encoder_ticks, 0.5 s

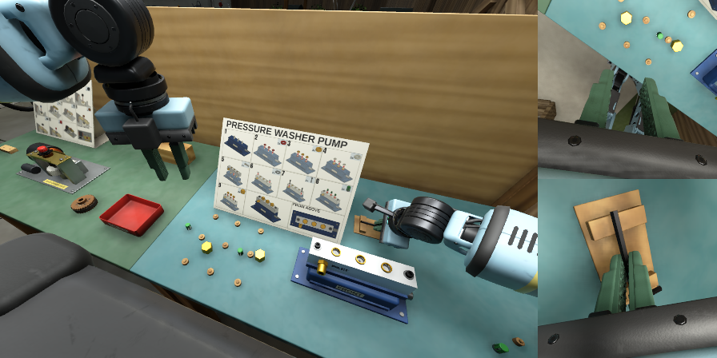R joints 98 38 -100 97 51 -57 -17, 588 -163 38, 50 10 -86, 86 -1 50, 5. L joints 148 62 -103 125 117 -97 87, 351 277 314, 0 0 -100, 42 -91 0, 28. Torso joints 463. Base. Camera 156 28 546, 69 25 -68, 34 -94 0
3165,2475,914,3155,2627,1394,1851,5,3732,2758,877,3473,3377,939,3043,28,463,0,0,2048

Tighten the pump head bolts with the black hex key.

3157,2473,912,3151,2620,1400,1853,0,3732,2757,877,3473,3377,939,3043,28,463,0,0,2048
